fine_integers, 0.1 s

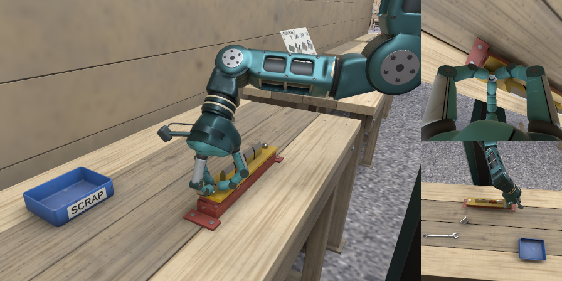R 372 31 49, 0 -1 -100, -40 -92 1, 14, tips 0 -15 135, 13 7 136, -13 8 135. Base. Camera 301 563 389, 13 -91 -40, -99 -15 1
37179,3087,4926,30696,-6425,17,1361,0,-1499,13549,1297,749,13562,-1329,767,13542,0,0,0

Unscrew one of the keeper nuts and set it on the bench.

37196,3091,4944,31348,647,44,0,0,-1293,13408,1028,588,13347,-1172,663,13429,5,0,1
